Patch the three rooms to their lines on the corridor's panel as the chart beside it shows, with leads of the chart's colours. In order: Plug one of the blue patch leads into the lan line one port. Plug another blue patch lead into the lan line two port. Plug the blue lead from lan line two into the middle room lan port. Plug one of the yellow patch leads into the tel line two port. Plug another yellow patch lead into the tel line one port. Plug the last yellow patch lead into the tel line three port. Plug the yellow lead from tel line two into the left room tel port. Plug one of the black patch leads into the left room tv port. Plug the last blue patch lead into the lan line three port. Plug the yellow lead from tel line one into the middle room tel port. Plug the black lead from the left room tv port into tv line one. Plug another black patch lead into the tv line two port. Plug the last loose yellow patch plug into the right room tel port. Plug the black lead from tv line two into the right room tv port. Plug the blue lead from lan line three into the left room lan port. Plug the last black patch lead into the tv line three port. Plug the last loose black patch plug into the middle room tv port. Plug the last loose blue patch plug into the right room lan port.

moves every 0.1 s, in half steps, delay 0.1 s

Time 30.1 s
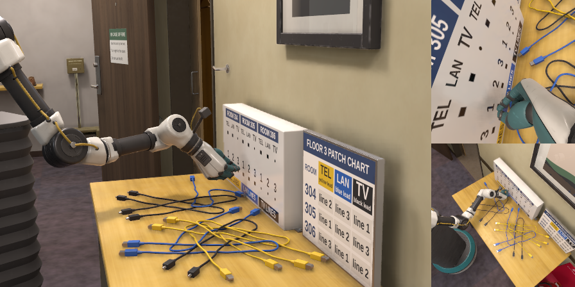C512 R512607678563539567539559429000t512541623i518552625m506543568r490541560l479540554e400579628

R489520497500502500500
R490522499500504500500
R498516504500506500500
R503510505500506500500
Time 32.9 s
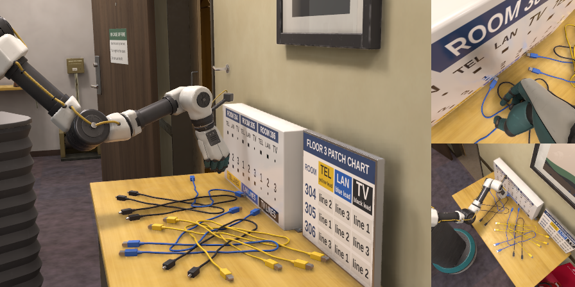C512 R498605678486578561557557441012t515528624i515567626m506543574r490540566l479539559e415568629

R498494508478470506500
R498494508479470504500
R497494511479468504500
R498494508478468502500
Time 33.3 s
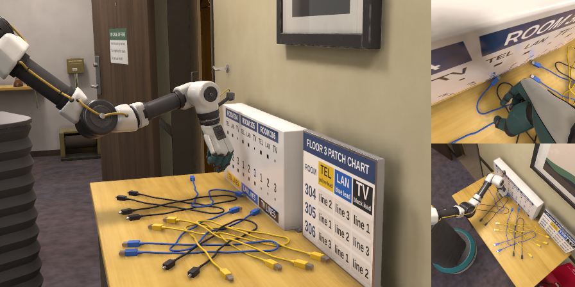C512 R497604679470585544567552447012t515528624i515567626m506543574r490540566l479539559e419562639

R499496510478470502500
R498498508478470499500
R497496511480468498500
R497498511479468497500
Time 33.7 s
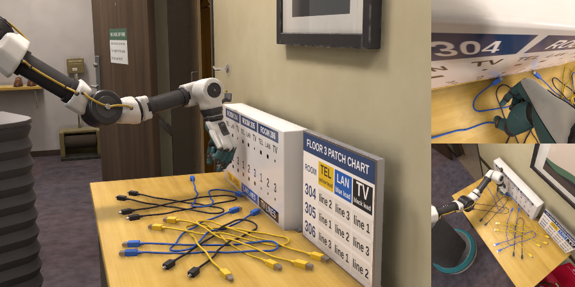C512 R497605681462589523578545456012t515528624i515567626m506543574r490540566l479539559e421557648

R499496510481468495500
R498498508480468494500
R498498508480468494500
R497500511481468493500
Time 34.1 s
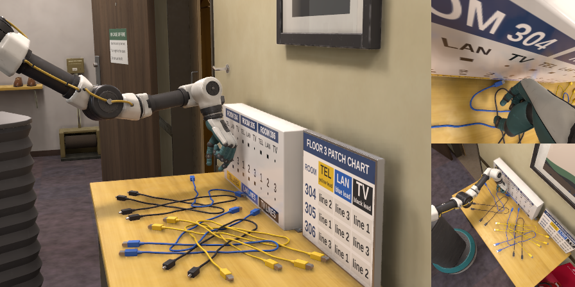C512 R497605682461592501588537469012t515528624i515567626m506543574r490540566l479539559e420553655

R497500511481468493500
R496500509482468490500
R496500509482468490500
R496502509484468489500
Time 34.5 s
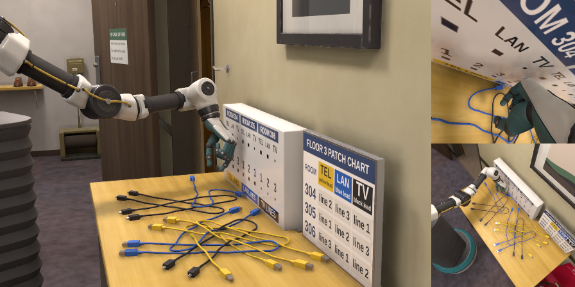C512 R498606683469593481595529486012t515528624i515567626m506543574r490540566l479539559e418553659

R498502508484468489500
R498502508485468488500
R498502508485466488500
R496504509485466488500
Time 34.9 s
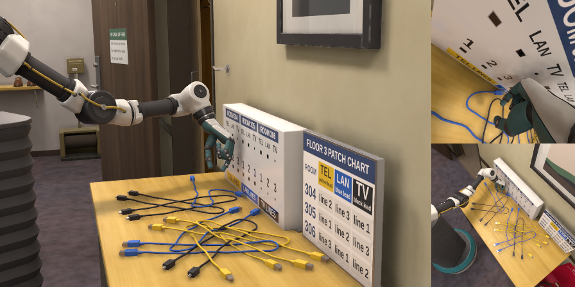C512 R499607684482592465598521505012t515528624i515567626m506543574r490540566l479539559e414557660

R496504509487466487500
R498504508489468486500
R500506507489468486500
R500508507489466486500
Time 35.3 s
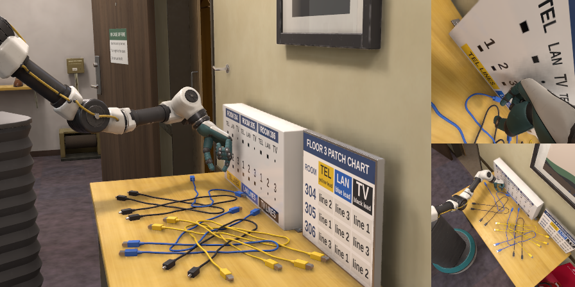C512 R500608686501589454595513527012t515528624i515567626m506543574r490540566l479539559e409563659

R500508507489466486500
R500508507491466485500
R501510506492466484500
R503512505492468484500
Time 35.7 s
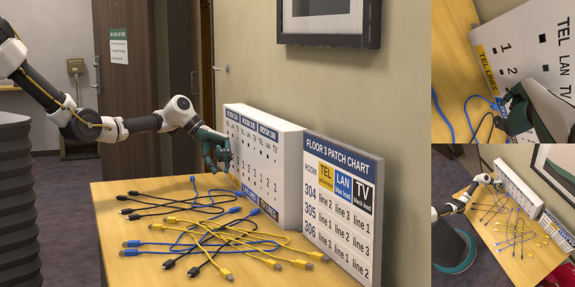C512 R501611687521584451587506548012t515528624i515567626m506543574r490540566l479539559e404569656

R503516505493468485500
R506518506495474489500
R510522505496480490500
R513526506499490494500
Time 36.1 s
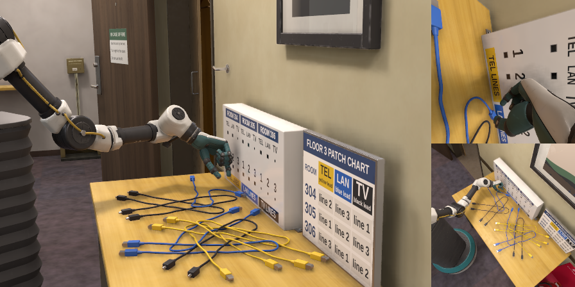C512 R503614689539579453576501565012t515528624i515567626m506543574r490540566l479539559e401573651

R513528506
R508516505
R501504502
hold
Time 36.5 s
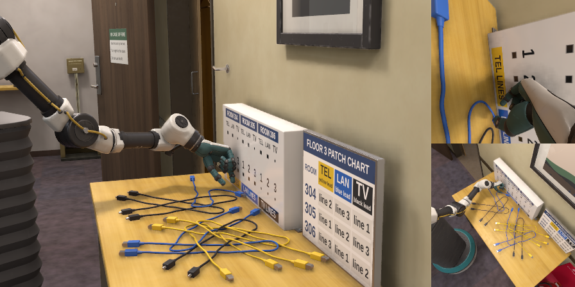C512 R506620689541578454574500567012t515528624i515567626m506543574r490540566l479539559e402572652

hold
R497496499
R497504499
R500514500500498500500
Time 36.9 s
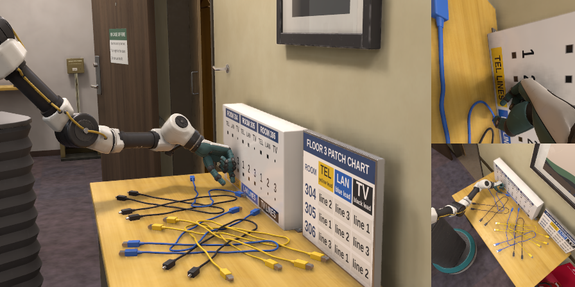C512 R506620689542579454574500567012t515528624i515567626m506543574r490540566l479539559e402572652

R500522500
R498522501
R496516500
R496510500
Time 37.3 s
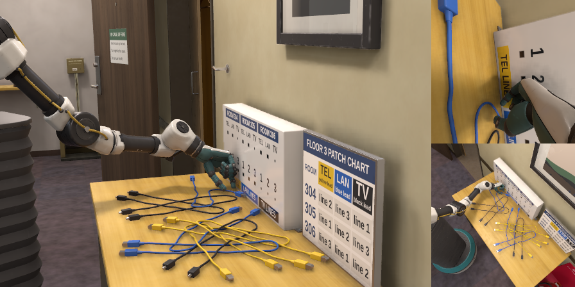C512 R506624690542579454574500568012t515528624i515567626m506543574r490540566l479539559e403571653

R497506499
hold
R497500499
hold
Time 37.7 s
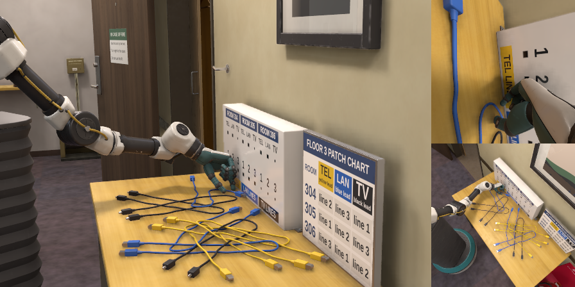C512 R506626690542578454574500568012t515528624i515567626m506543574r490540566l479539559e403571653

hold
R497500499501500502500
Ri500499500
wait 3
Rt501505500i501494500
hold
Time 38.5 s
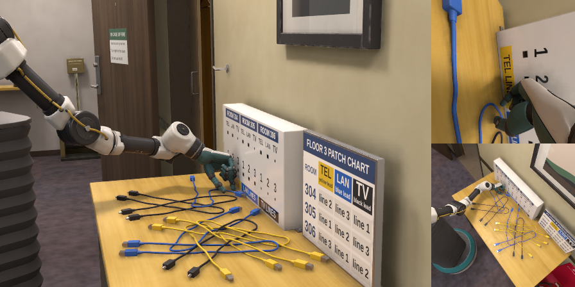C512 R506626690542579455574500568012t515528624i515566626m506543574r490540566l479539559e404570653

Rt500505500i501493500
Rt500505500i501492499
Rt500504500i501492499
Rt500504500i501491499
